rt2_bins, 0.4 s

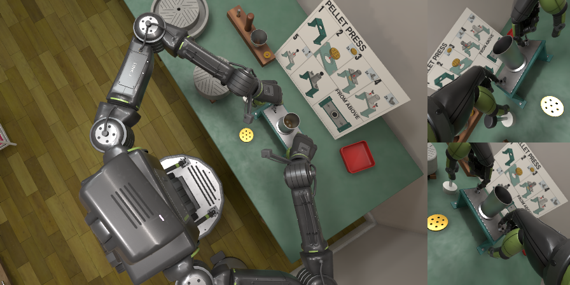R 504 -63 138, 1 1 -100, 86 51 2, 41, tips 15 8 124, 15 85 126, 6 44 75, -10 40 66, -22 39 60. L 513 110 139, 1 0 -100, -88 48 -1, 41, tips 15 -8 125, 15 -86 126, 6 -43 75, -10 -40 66, -22 -39 60. Base. Camera 212 -32 1106, 7 12 -99, 86 -52 0

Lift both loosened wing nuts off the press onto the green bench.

0 134 129 129 128 128 128 146 128 128 128 128 128 128 128 128 128 128 128 128 128 128 128 131 123 130 128 128 128 146 128 128 128 128 128 128 128 128 128 128 128 128 128 128 128 128 128 128
